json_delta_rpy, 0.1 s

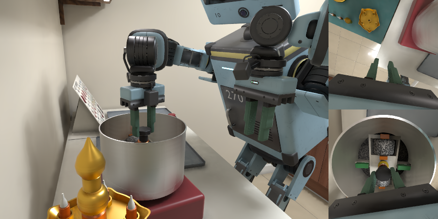R 554 83 1028, 0 0 -100, -97 -26 0, 39. L 389 313 1080, 1 0 -100, 2 -100 0, 27. Base. Camera 770 636 1261, -43 -86 -28, -90 44 2

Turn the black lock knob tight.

{"right": {"position": {"x": -0.3, "y": -0.4, "z": -0.1}, "rotation": {"roll": 0.2, "pitch": -0.1, "yaw": -11.2}, "grip": 0.27}}
